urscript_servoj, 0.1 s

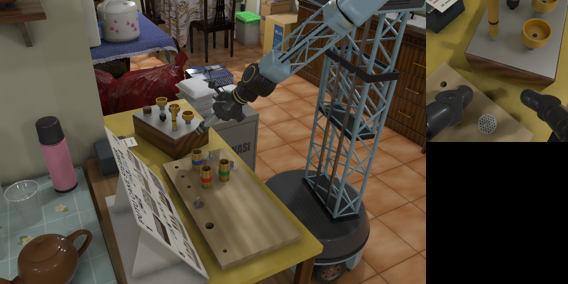R joints -76 85 -40 114 165 3 35, 592 174 947, 51 -44 -74, -68 -73 -3, 56, tips 0 -40 176, 30 125 157, 0 39 178, -30 124 157. Torso joints 848. Camera 828 1240 1595, -20 -81 -55, -97 24 -1
servoj([-1.3336, 1.4868, -0.7063, 1.9939, 2.8800, 0.0472, 0.6142])
rq_move(162)
set_thumb([0.000, -0.040, 0.176])
set_index([0.030, 0.125, 0.157])
set_middle([0.000, 0.039, 0.178])
set_ring([-0.030, 0.124, 0.157])
set_torso([0.848])

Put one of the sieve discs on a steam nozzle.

servoj([-1.3458, 1.5223, -0.6667, 1.8737, 2.8694, -0.1696, 0.7852])
rq_move(161)
